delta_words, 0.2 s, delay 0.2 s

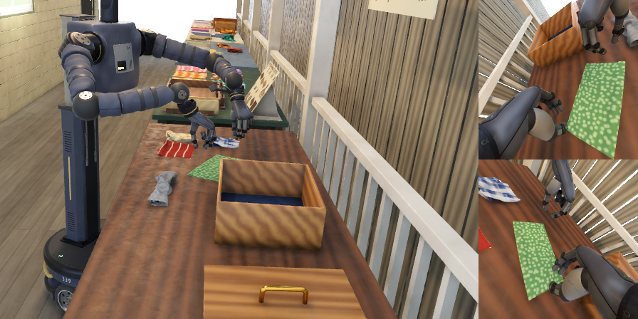R -98 568 1747, -5 100 -1, 93 5 36, 21, tips 15 29 124, 24 65 126, 6 65 125, -10 40 66, -21 39 59. L 34 568 1917, -3 100 4, -45 -5 89, 21, tips 15 -29 124, 24 -65 125, 6 -65 125, -10 -40 66, -22 -39 60. Base. Camera 686, 3 33 94, 100 -8 0

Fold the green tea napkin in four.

R left 19 up 9 away 11 tipaway 1 ccw 8 tipright 2 open 1t500500500i500500500m500501500l499500500 L left 10 up 9 tipnear 2 cw 8 tipright 2 open 1t500500501i500500499m500500500r500500500l501500499 B500500500
